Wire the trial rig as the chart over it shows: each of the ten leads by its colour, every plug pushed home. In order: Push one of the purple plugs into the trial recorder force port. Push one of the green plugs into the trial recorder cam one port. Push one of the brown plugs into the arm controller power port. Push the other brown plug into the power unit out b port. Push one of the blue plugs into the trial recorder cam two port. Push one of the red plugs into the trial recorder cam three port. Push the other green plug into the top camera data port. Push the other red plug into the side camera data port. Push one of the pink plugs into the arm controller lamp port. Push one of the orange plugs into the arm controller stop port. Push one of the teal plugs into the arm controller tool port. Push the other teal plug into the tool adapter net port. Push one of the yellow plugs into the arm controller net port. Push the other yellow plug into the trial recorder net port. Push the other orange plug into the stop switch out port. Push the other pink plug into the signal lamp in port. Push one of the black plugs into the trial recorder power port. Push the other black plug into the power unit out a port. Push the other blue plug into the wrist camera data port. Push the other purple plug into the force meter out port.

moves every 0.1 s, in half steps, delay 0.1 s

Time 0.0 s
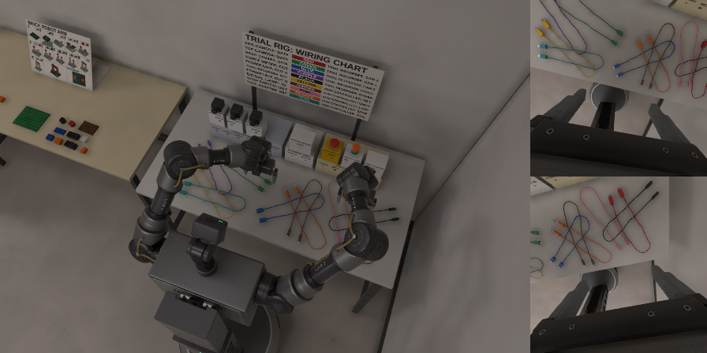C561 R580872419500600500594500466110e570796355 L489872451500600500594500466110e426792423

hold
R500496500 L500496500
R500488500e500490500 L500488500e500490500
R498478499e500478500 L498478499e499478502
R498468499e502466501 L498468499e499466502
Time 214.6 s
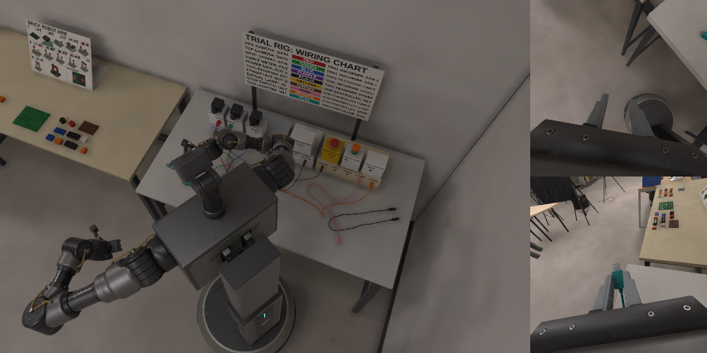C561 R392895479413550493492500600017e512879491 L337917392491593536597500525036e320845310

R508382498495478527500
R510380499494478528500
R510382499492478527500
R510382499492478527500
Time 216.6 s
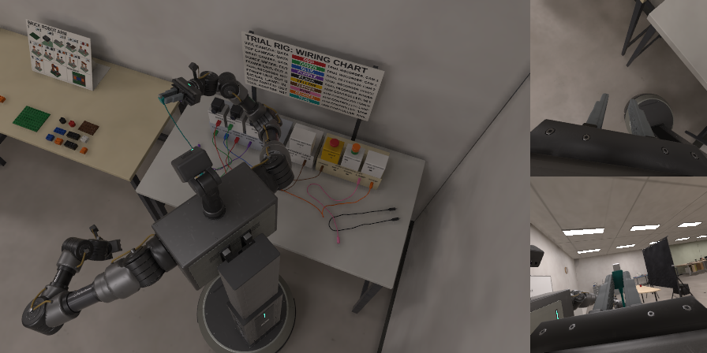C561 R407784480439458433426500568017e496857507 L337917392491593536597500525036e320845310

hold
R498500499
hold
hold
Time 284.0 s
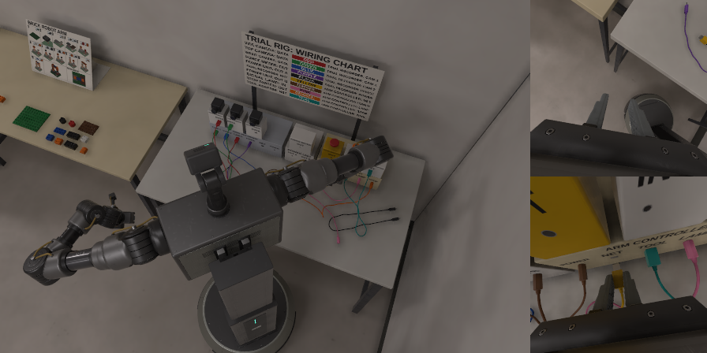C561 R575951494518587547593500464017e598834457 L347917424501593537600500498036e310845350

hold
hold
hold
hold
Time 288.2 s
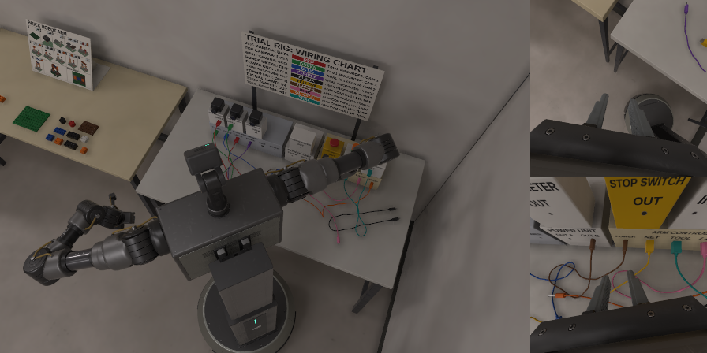C561 R551932485504587550600500493030e601826454 L347917424501593537600500498036e310845350

R377488492500466500503e467554535
R375490504500466500500
R377496508500466500500
R378498515500468500500
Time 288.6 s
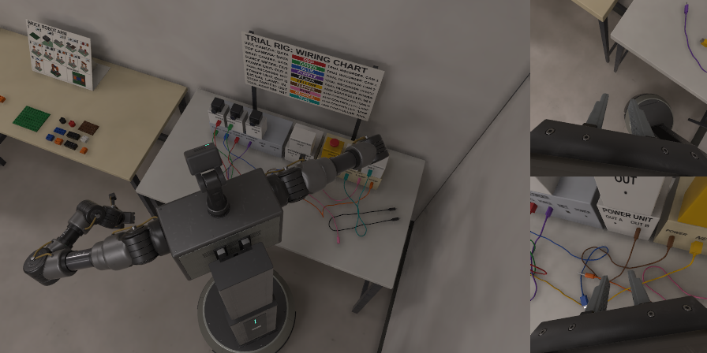C561 R526930484492587549599500517033e595836460 L347917424501593537600500498036e310845350

R380498514499468502500
R385498519500468500500
R387500518500466500500
R387502520500466500500e401518573
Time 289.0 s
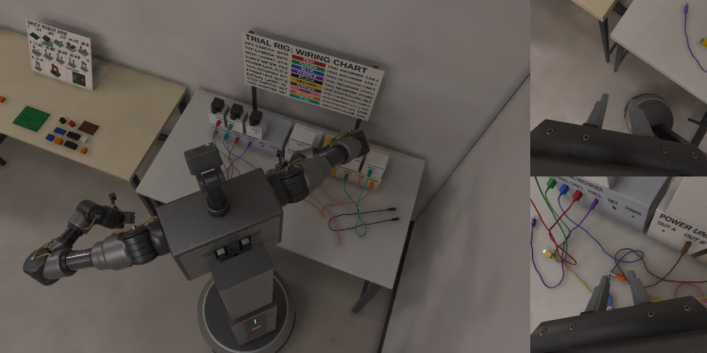C561 R502929488480586546592500539033e581846473 L347917424501593537600500498036e310845350

R386502517498468499500e400516571
R387504518498468499500e401516556
R387506518498468499500e408518543
R387512518500466500500e413518534
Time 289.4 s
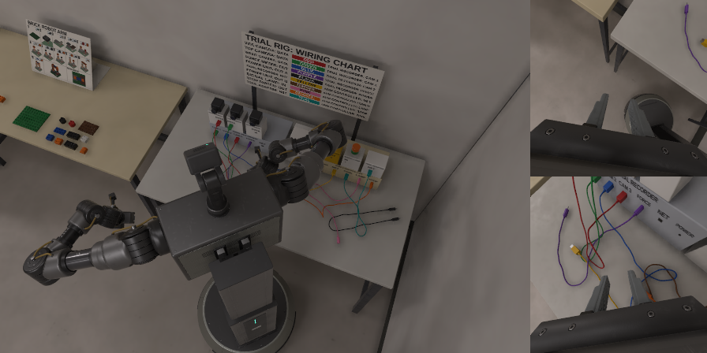C561 R478930492470587540580500560033e562850486 L347917424501593537600500498036e310845350

R387518516500466500500e414518528
R389532515500466500500e417524518
R394544515500468500500e419528511
R399556513499468502500e423530503
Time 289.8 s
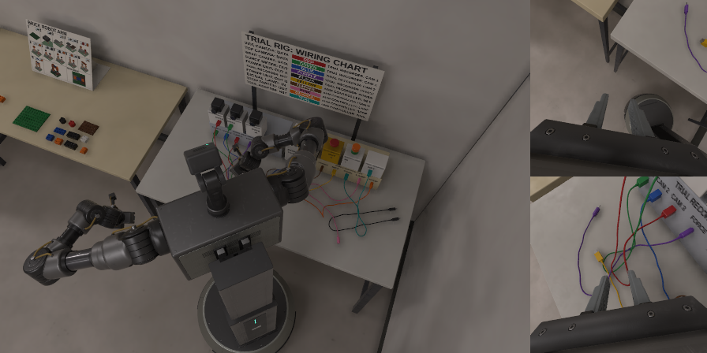C561 R455935496462587532564500577033e544854492 L347917424501593537600500498036e310845350

R407558511499468502500
R422558505500466500500
R436556501502468501500
R458546498501476503500
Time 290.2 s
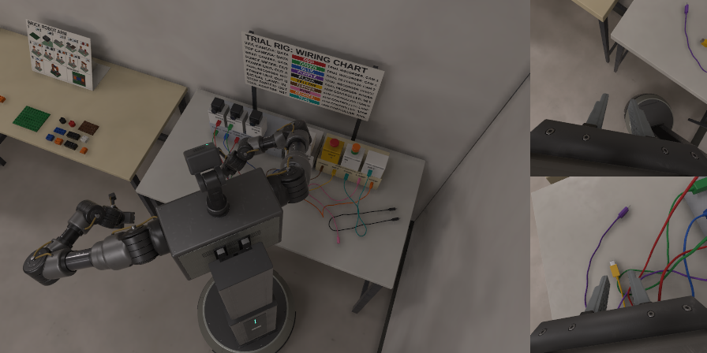C561 R437947498456587522544500590033e527860493 L347917424501593537600500498036e310845350

R475534496499484502500
R491518495500492500500
R497506496
hold
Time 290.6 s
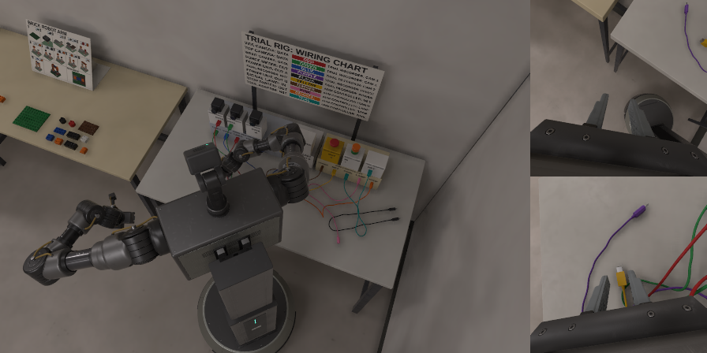C561 R432953497453587517535500594033e521863491 L347917424501593537600500498036e310845350

R500500500
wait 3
R501524503500500500494
R500548504e486520488
R501552503e484522487
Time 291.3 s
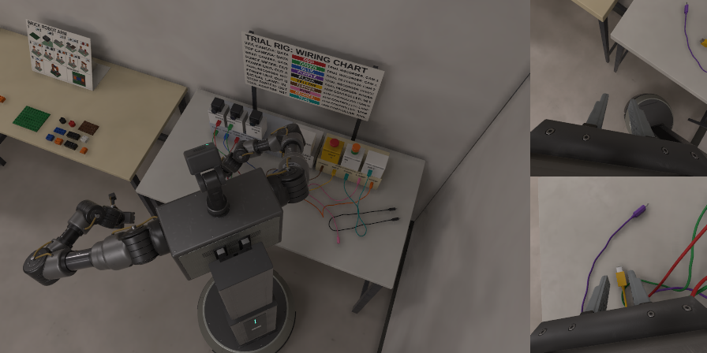C561 R432956497453587518535500594033e519866490 L347917424501593537600500498036e310845350

R501536503e488516489
R500522500
R501512498
hold
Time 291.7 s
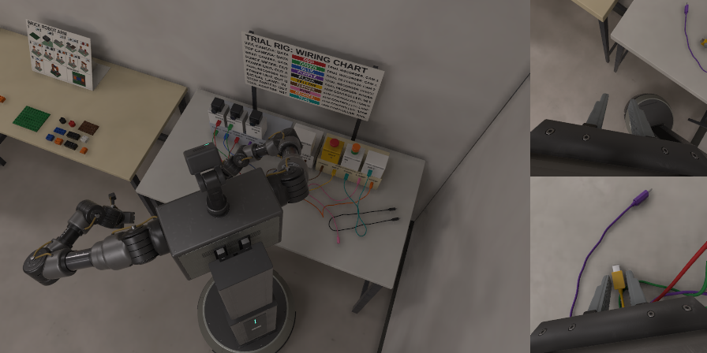C561 R432963498453587517535500594027e518868488 L347917424501593537600500498036e310845350

hold
hold
R500500500500500500473
hold
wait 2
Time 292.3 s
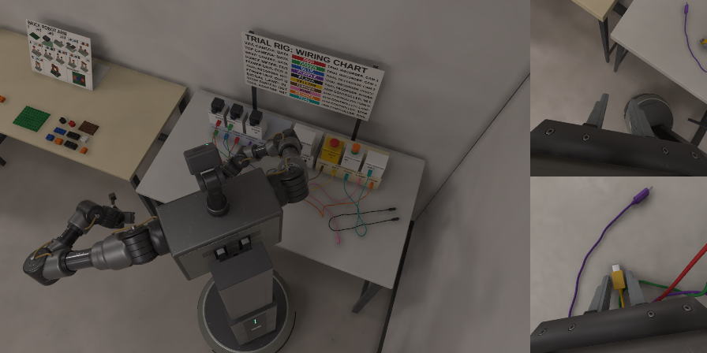C561 R432964498453587518535500594019e518868488 L347917424501593537600500498036e310845350

hold
hold
R504488502501502503500
R511466506502506505500
R519442511504516509500
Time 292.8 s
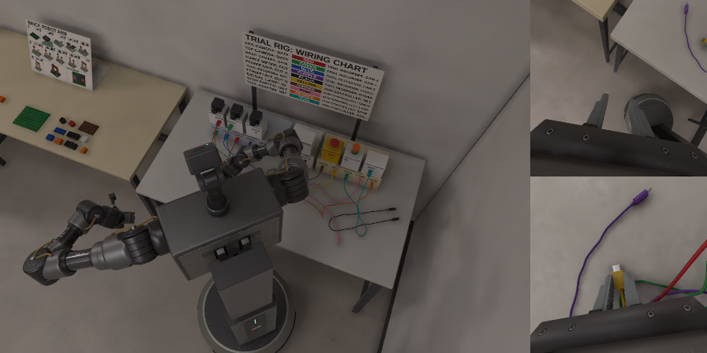C561 R433961498452586519537500593017e520867489 L347917424501593537600500498036e310845350

R523428512506524515500
R519440511507524513500e550486504
R511468506
R502490501501504503500
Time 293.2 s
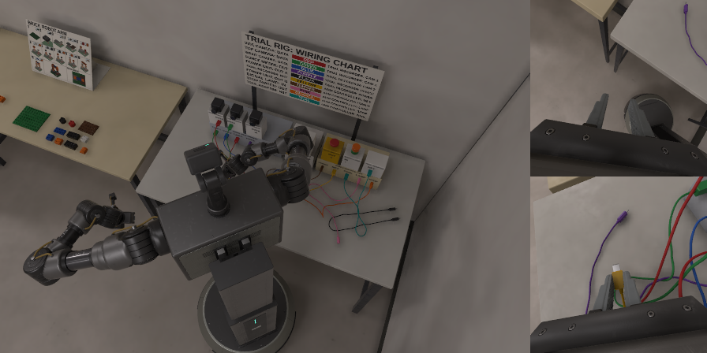C561 R436949500449581529549500587017e530865490 L348916424501593537600500498036e310845350

hold
hold
R500500500
hold
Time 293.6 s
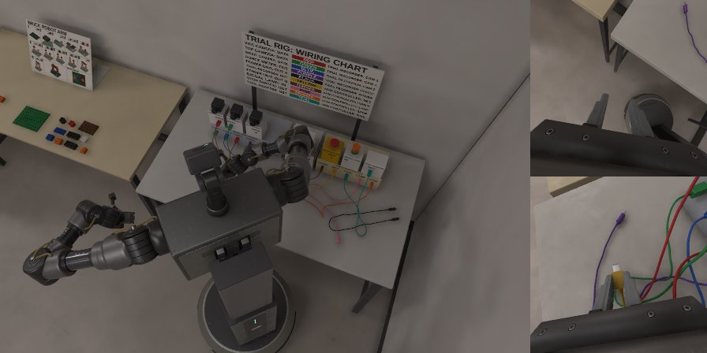C561 R436949500449581529549500587017e530865490 L347917424501593537600500498036e310845350

hold
R502496501502502501500
R512468507504514505500
R526438512507528508500
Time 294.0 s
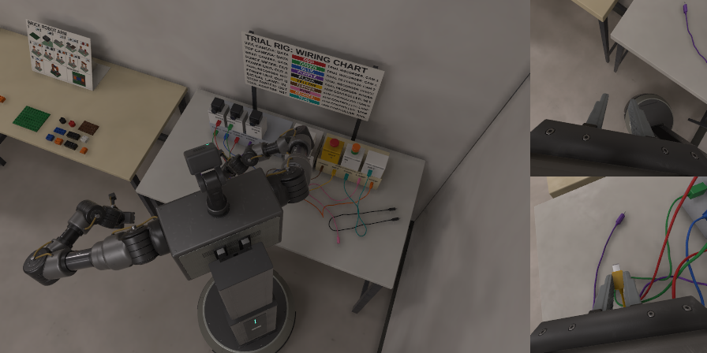C561 R437947501449580532553500585017e532864489 L347917424501593537600500498036e310845350

R534426512506536510500
R537434511507538508500e535488499
R538450514506538506500e523492499
R537464516504538505500
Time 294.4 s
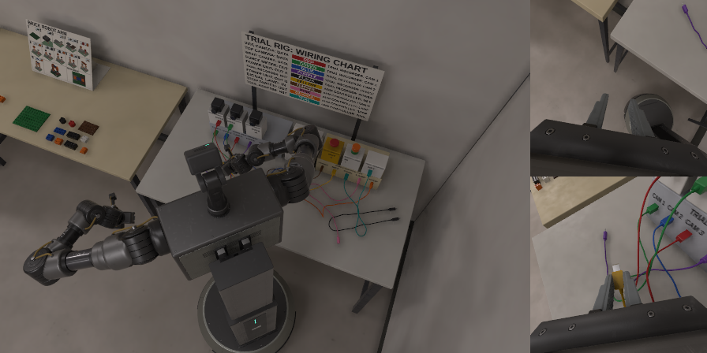C561 R444935503454576546570500571017e538863489 L348916424501593537600500498036e310845350

R538480514504538502500
R538488514502538501500
R541494513500540500500
R540496510498540499500
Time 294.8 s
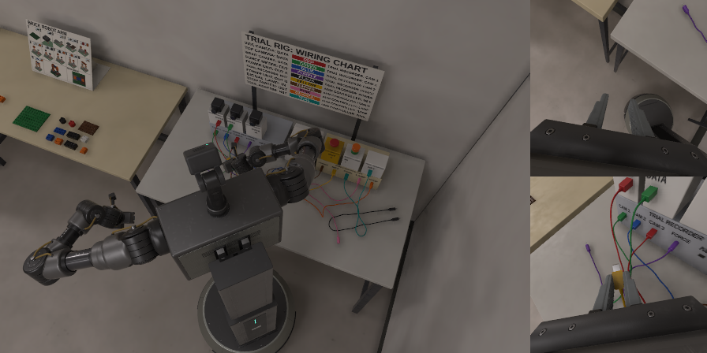C561 R453931506469575559589500546017e542866486 L347917424501593537600500498036e310845350

R538498509496538498500
R539502512495538497500
R542506514495538497500
R546510516495538497500
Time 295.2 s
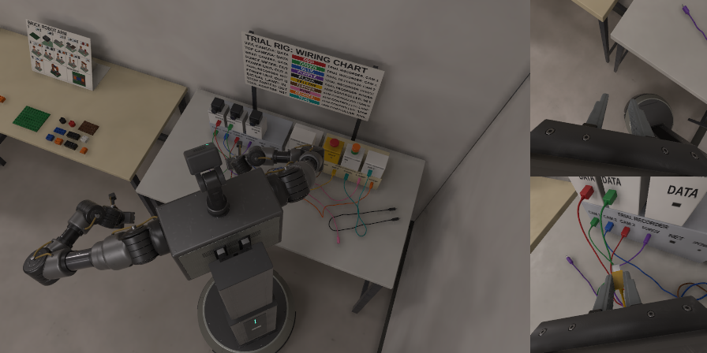C561 R461931508486577562598501521017e543882471 L347917424501593537600500498036e310845350

R548516521492538498500
R548526524489538499500
R550542534489538499500
R550554541491536500500
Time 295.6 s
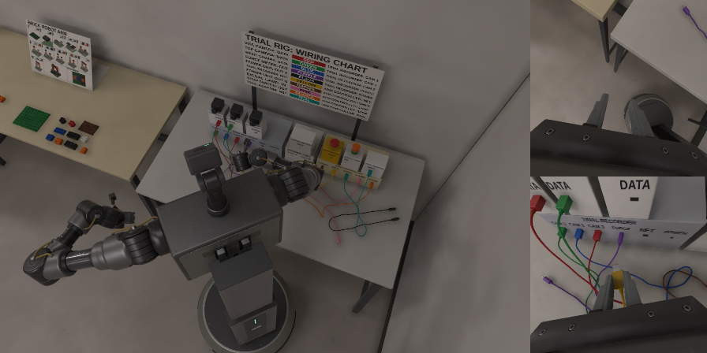C561 R470935512502581558600500497017e541890461 L347917424501593537600500498036e310845350

R551560548490536501500
R549560547489536503500e484500505
R546548546489530503500
R540532544492522502500
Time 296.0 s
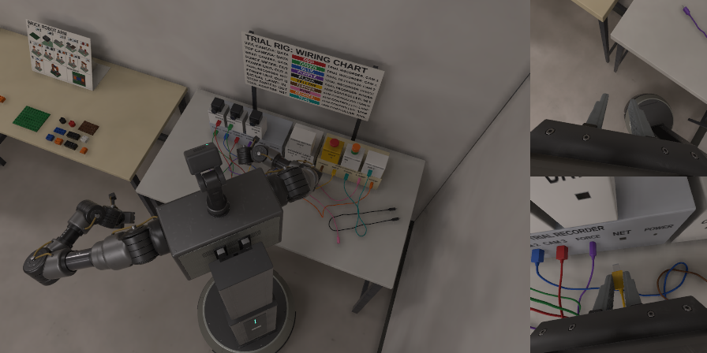C561 R480947522515585550596500471017e539891460 L347917424501593537600500498036e310845350

R529518539496514503500
R516506529
R508500518
hold
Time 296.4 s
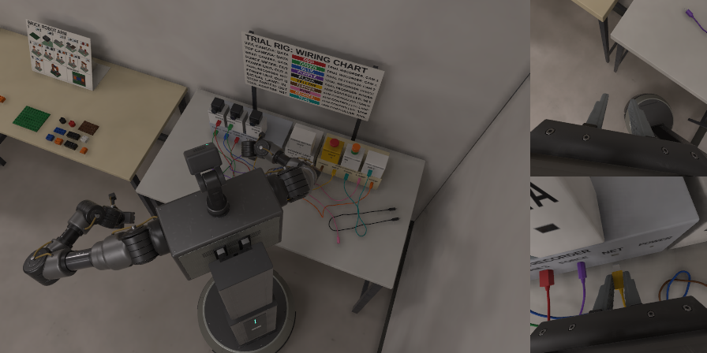C561 R486951529518587547593500463017e538890463 L347917424501593537600500498036e310845350

hold
hold
hold
hold
hold
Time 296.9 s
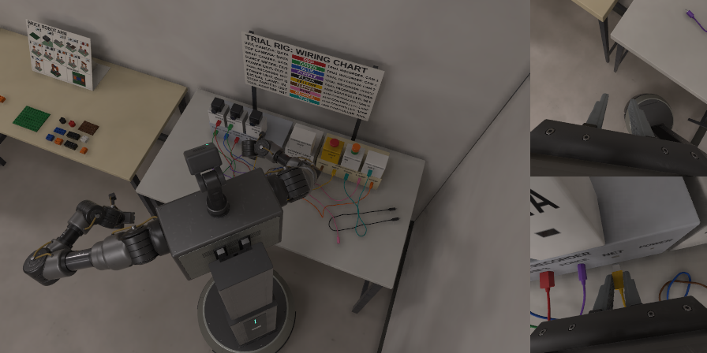C561 R486951530518587547593500463017e538890463 L347917424501593537600500498036e310845350

hold
hold
hold
R505498507
R509498516
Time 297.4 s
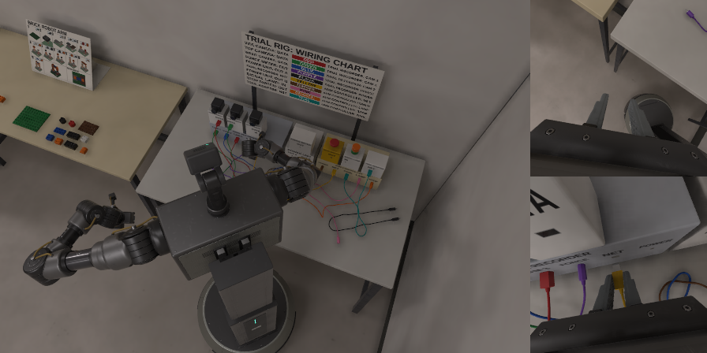C561 R486951530518587547593500463017e538890463 L347917424501593537600500498036e310845350

R510498519
R507500515
R507500513
R506500515
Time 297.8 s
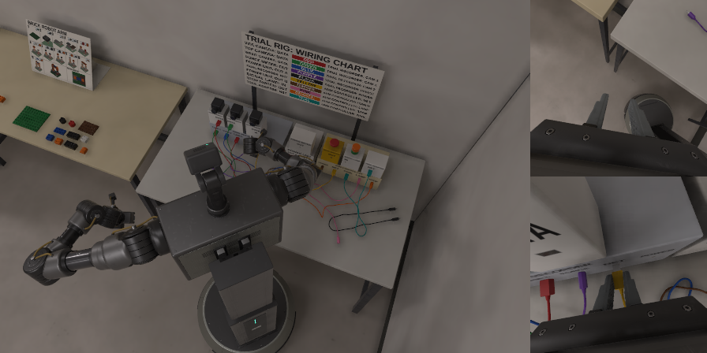C561 R488950533518587547593500463017e538889464 L347917424501593537600500498036e310845350

R507500517
R507500520
R507500520
R508500523
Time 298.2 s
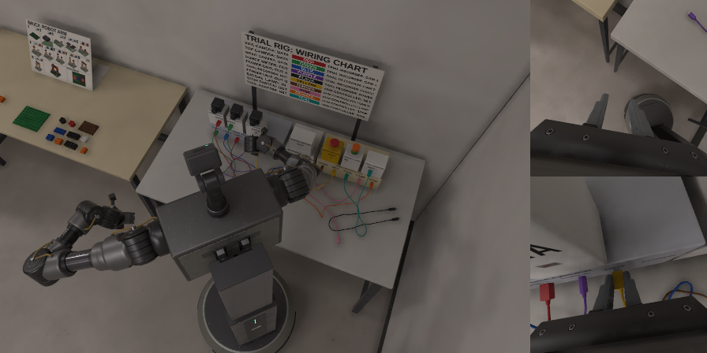C561 R488950535518587546593500464017e537888465 L347917424501593537600500498036e310845350

R507500520
hold
hold
hold
R503500506
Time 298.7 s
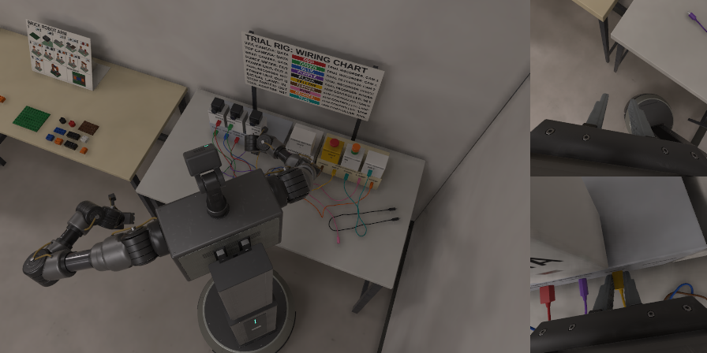C561 R489950536518587546593500464017e537888465 L347917424501593537600500498036e310845350

R499500497
hold
R497500496
hold
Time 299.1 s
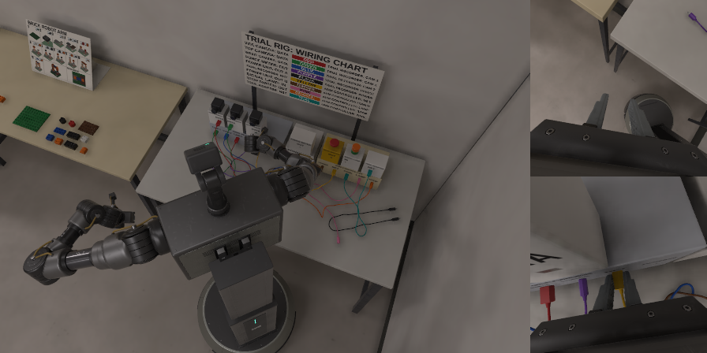C561 R489950536518586547593500463017e538888465 L347917425501593537600500498036e310845350

hold
hold
R497500496498500499515
R499500497498500499513
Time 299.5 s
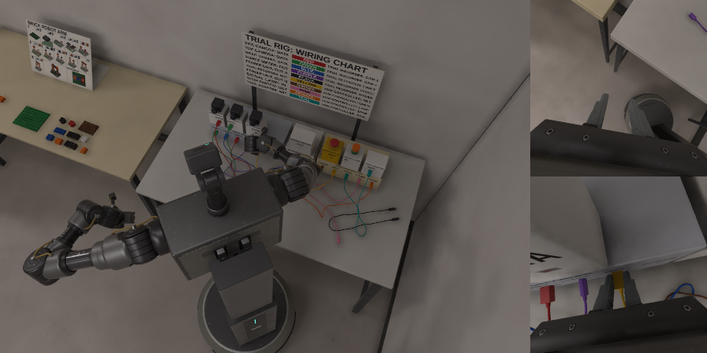C561 R489950536519586547593500463017e538888465 L347917425501593537600500498036e310845350

hold
hold
R497490489
R492472473500498500500
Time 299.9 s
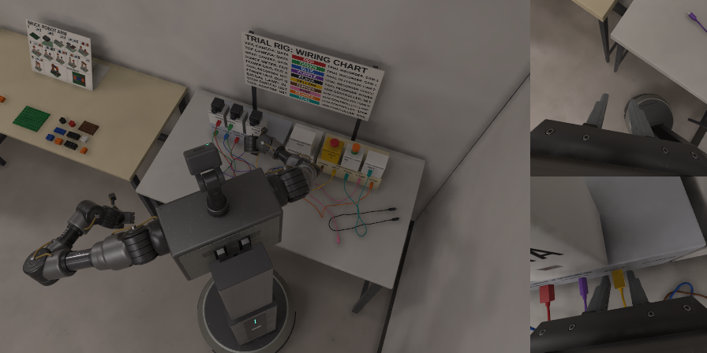C561 R489950535519587546593499463030e537888465 L347917424501593537600500498036e310845350

R489458458500488500500
R490452447500474500500
R496456445500464500500
R503468449500460500500e523522449
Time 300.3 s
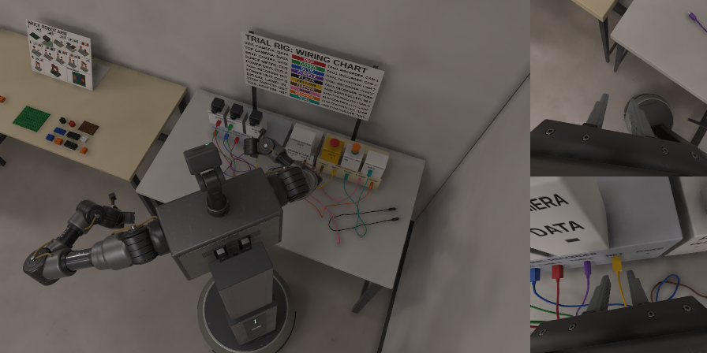C561 R486941525511587549598500479030e540894454 L347917424501593537600500498036e310845350

R508482456500460500500
R509490462500460500500
R511494463500460500500
R514496466500460500500
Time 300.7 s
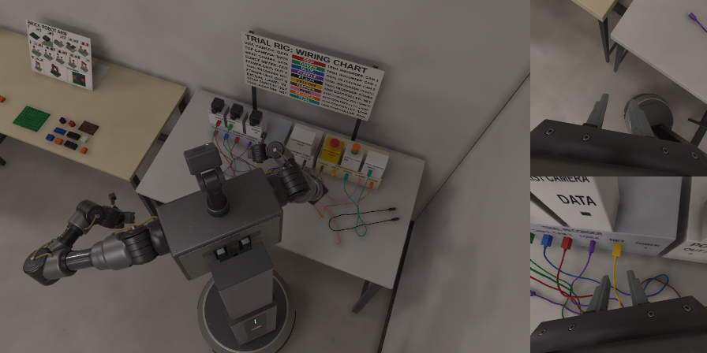C561 R488938517498587550600500504030e545896448 L347917424501593537600500498036e310845350

R514498466498460499500
R515498467498460499500
R515500467500460500500e566470495
R515502467500460500500
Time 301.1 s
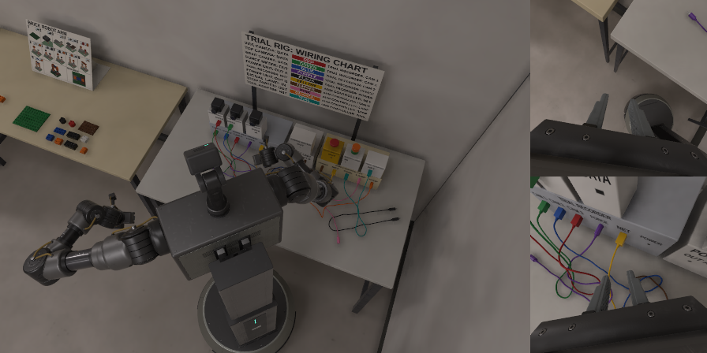C561 R491937509483587547594500535030e558892444 L347917424501593537600500498036e310845350

R515502469499460502500
R515502467499460502500
R515502467500460500500
R516506466500460500500
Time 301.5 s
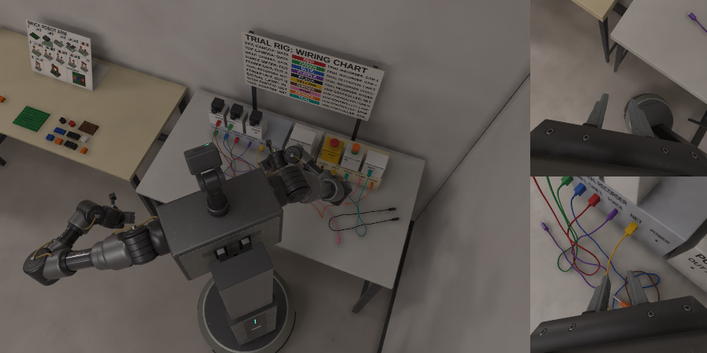C561 R494937504472587541582500557030e567887443 L347917424501593537600500498036e310845350

R517510468500460500500
R517514468500460500500
R517522468499460502500
R517534468499460502500
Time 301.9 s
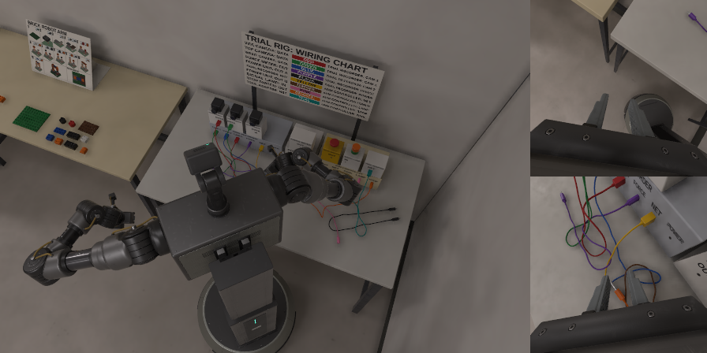C561 R497940497461587531563500578030e576882440 L347917424501593537600500498036e310845350

R515544467500460500500
R515548467500460500500
R514546471500466500500
R513538475500476500500
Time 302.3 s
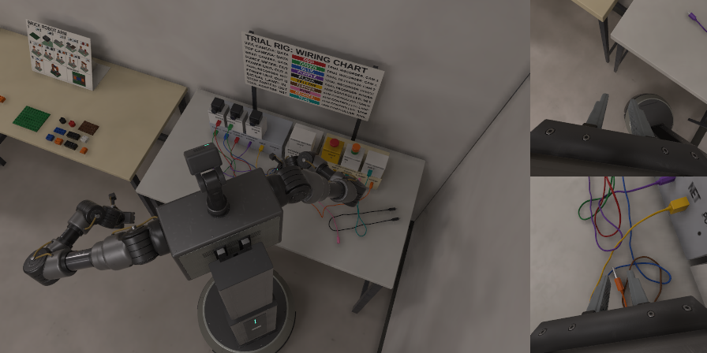C561 R500950490453587518536500593030e580879438 L347917424501593537600500498036e310845350

R509526484500486500500
R504510493
R501502498
hold
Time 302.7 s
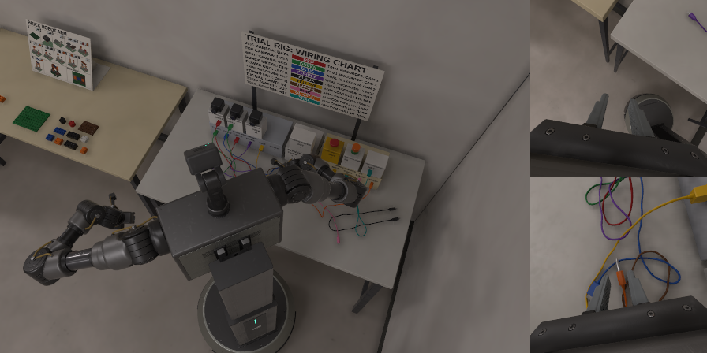C561 R502953488452587515530500595030e580879437 L347917424501593537600500498036e310845350

hold
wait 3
R497524501500496500491
R496548500500492500500
R496550500500492500500
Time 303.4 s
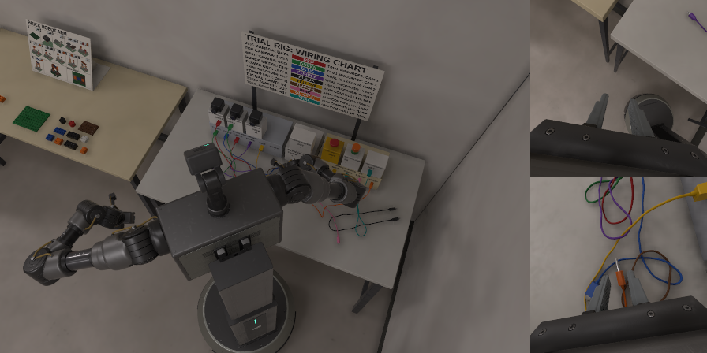C561 R501956488452587514528500596029e579880437 L347917424501593537600500498036e310845350

R500536500
R500522500
R501512498
R502504501
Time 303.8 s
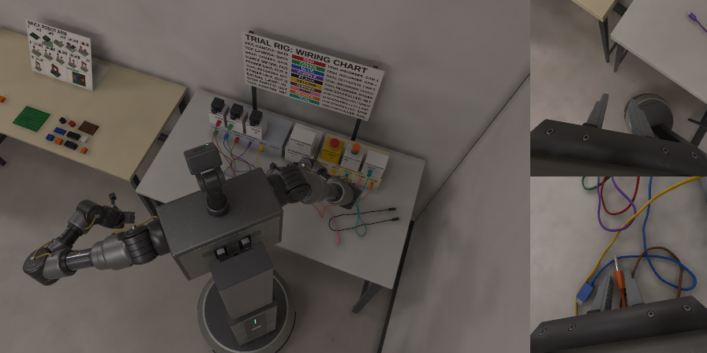C561 R501963488452587513526500597021e576883437 L347917424501593537600500498036e310845350

hold
hold
R500500500500500500479
hold
hold
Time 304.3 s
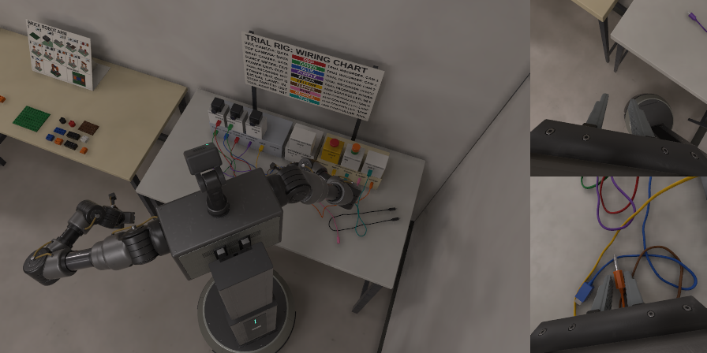C561 R501964488452587513526500597017e576883437 L347917424501593537600500498036e310845350

hold
R502496501
R506476501500506500500
R514454503500514500500
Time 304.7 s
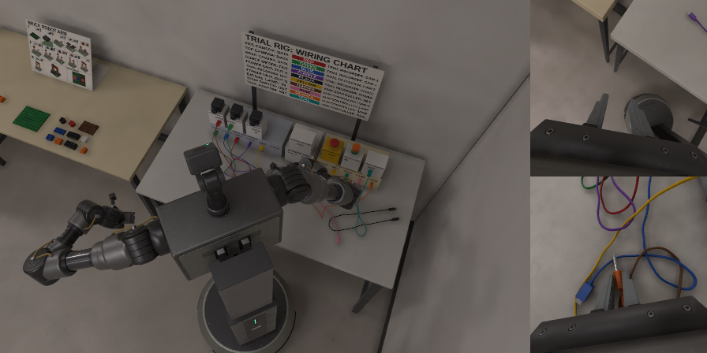C561 R501963488452587513526500597014e576883437 L347917424501593537600500498036e310845350

R524438502500524500500
R531434501500530500500
R523456499500522500500
R509482500
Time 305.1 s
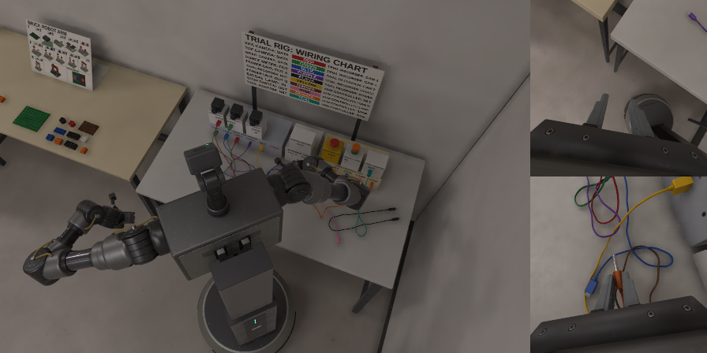C561 R506951488455587521542500591014e583878434 L347917424501593537600500498036e310845350

hold
hold
hold
R519472499500516500500
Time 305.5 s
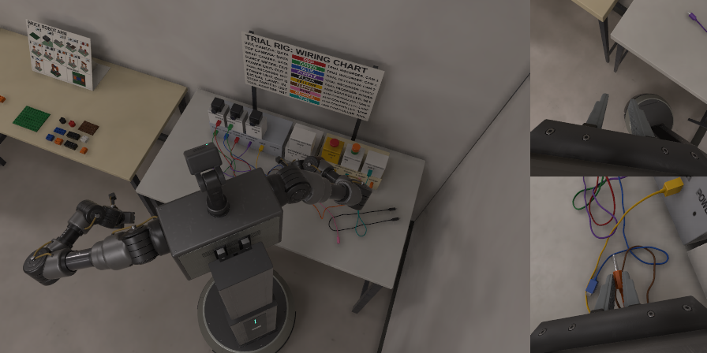C561 R507950488455587522544500590014e584876433 L347917425501593537600500498036e310845350

R538446498500532500500
R549444497500538500500
R550458496500538500500
R551470498500540500500
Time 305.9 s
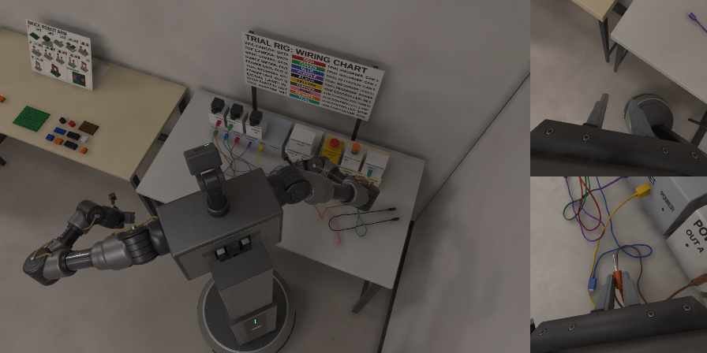C561 R516940488462587532564500577014e592869428 L347917424501593537600500498036e310845350

R552476497500540500500e523480458
R552480497500540500500
R552482497500540500500
R554484497500538500500
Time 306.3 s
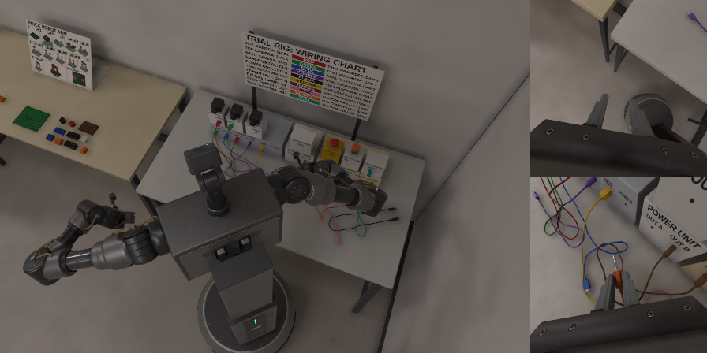C561 R525936487471587540581500558014e596866422 L347917424501593537600500498036e310845350

R555486496500538500500
R553486495501538498500
R554486497501540498500
R552486497500540500500
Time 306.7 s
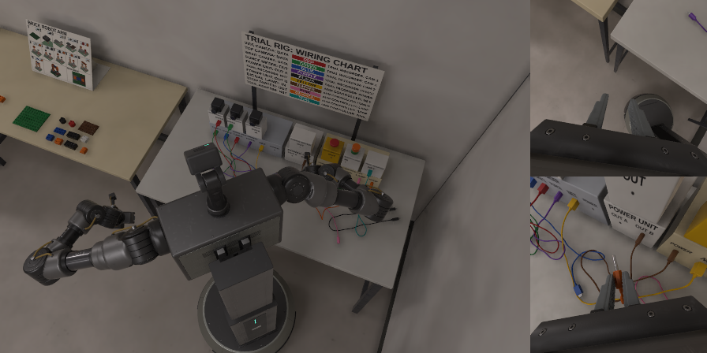C561 R536933487483587547594500534014e599862414 L347917424501593537600500498036e310845350

R555488496500540500500
R554488497500540500500
R551488498501538498500
R552486501499540497500
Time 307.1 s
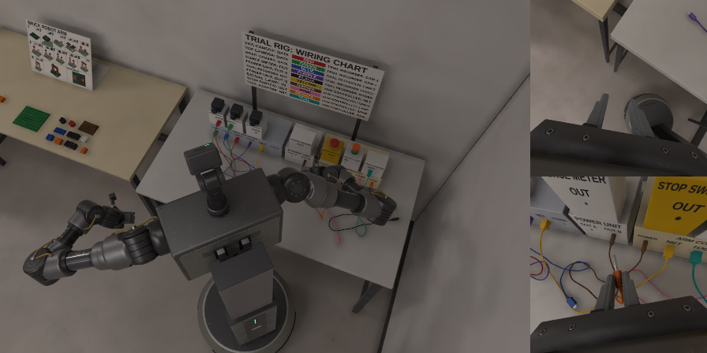C561 R548930486498586550600500503014e601858409 L347917424501593537600500498036e310845350

R553488504498540499500
R553488511500540500500
R550490516500536500500
R546490520498532499500
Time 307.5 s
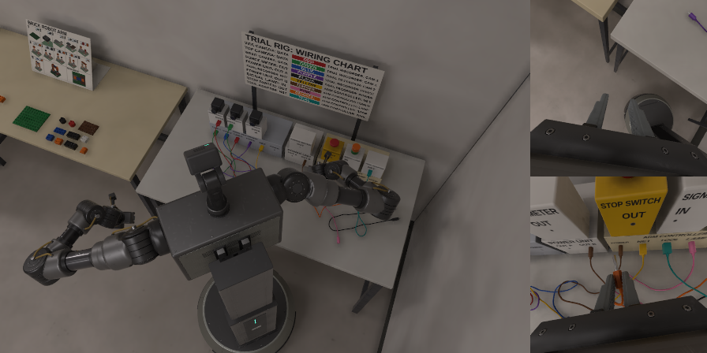C561 R558927487511586549598500478014e603854413 L347917424501593537600500498036e310845350

R538490526498526499500
R527494526500516500500
R516498525500506500500
R508498514
